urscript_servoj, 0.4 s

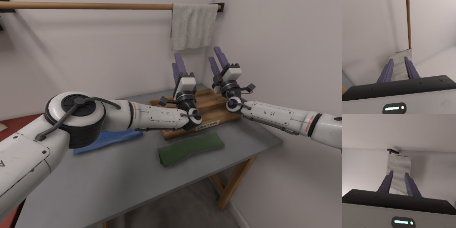R joints 82 33 -97 68 -63 -47 62, 790 -191 263, 87 18 47, 44 18 -88, 42. L joints 91 -9 -119 58 -14 -87 24, 723 -23 254, 87 15 46, -44 -17 88, 40. Torso joints 209. Base. Camera 157 -1 412, 80 0 -60, 0 -100 0
servoj([1.4303, 0.5738, -1.6948, 1.1866, -1.0968, -0.8184, 1.0890]) # right
rq_move(172) # right
servoj([1.5961, -0.1584, -2.0848, 1.0082, -0.2436, -1.5160, 0.4129]) # left
rq_move(176) # left
set_torso([0.209])
set_base([0.000, 0.000, 0.0000])

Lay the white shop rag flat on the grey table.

servoj([1.4265, 0.5592, -1.6936, 1.1686, -1.0964, -0.8183, 1.0916]) # right
servoj([1.5936, -0.1526, -2.0871, 1.0051, -0.2463, -1.5068, 0.4178]) # left
set_base([0.026, 0.000, -0.0108])
